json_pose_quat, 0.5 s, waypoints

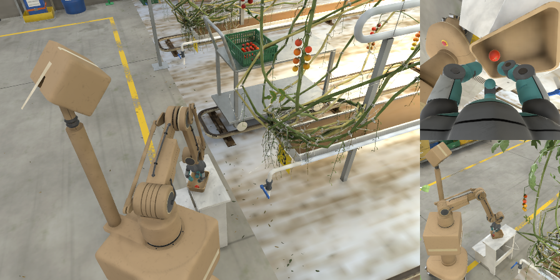R 519 136 589, -27 -3 -96, 67 -73 -16, 31, tips 0 -26 119, 22 13 119, -23 13 119. Camera -491 -525 1874, 67 37 -65, 44 -90 -6
{"arm": {"position": [0.519, 0.136, 0.589], "rotation": [0.034, -0.920, -0.369, 0.131], "gripper": 0.031, "thumb": [0.000, -0.026, 0.119], "index": [0.022, 0.013, 0.119], "middle": [-0.023, 0.013, 0.119]}}

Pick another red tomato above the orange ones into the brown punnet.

{"arm": {"position": [0.519, 0.137, 0.713], "index": [0.023, 0.013, 0.120], "middle": [-0.023, 0.013, 0.120]}}
